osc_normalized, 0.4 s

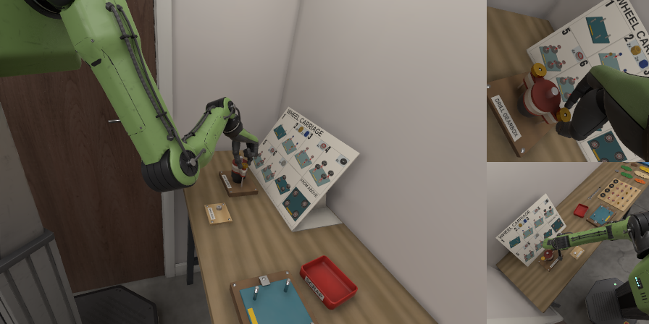R 438 -365 116, -9 -21 -97, 92 -39 0, 14, tips 16 26 124, 15 66 125, 6 44 71, -10 40 63. Base. Camera -287 -607 533, 83 28 -47, 38 -92 12

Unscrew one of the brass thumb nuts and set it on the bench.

[-0.018, -0.019, 0.000, 0.101, -0.055, -0.232, 0.69, -0.006, 0.001, 0.004, -0.003, 0.011, 0.001, 0.001, 0.000, 0.017, 0.000, 0.000, 0.017, 0.000, 0.000, 0.000]
